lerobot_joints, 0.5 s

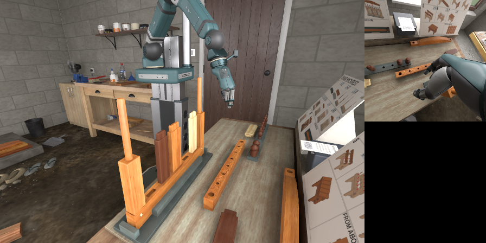R joints -63 39 96 27 32, 290 523 1024, -39 -8 -92, 75 55 -37, 34, tips 15 13 124, 15 80 126, 6 43 74. Torso joints 756. Base. Camera 1008 693 1199, -83 -44 -34, -46 89 -2
{"j1.pos": -63.2, "j2.pos": 39.1, "j3.pos": 96.2, "j4.pos": 27.1, "j5.pos": 31.5, "grip.pos": 35, "thumb_x.pos": 15.1, "thumb_y.pos": 13.0, "thumb_z.pos": 124.4, "index_x.pos": 14.9, "index_y.pos": 80.5, "index_z.pos": 125.6, "middle_x.pos": 6.0, "middle_y.pos": 43.1, "middle_z.pos": 74.4, "t1.pos": 756.4, "forward.pos": 0.0, "left.pos": 0.0, "turn_left.pos": 0.0}

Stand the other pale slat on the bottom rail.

{"j1.pos": -63.1, "j2.pos": 39.2, "j3.pos": 96.0, "j4.pos": 27.1, "j5.pos": 31.4, "grip.pos": 35, "thumb_x.pos": 15.3, "thumb_y.pos": 12.5, "thumb_z.pos": 124.4, "index_x.pos": 15.0, "index_y.pos": 80.2, "index_z.pos": 125.6, "middle_x.pos": 6.0, "middle_y.pos": 43.1, "middle_z.pos": 74.5, "t1.pos": 756.4, "forward.pos": -103.2, "left.pos": -1.7, "turn_left.pos": 1.9}
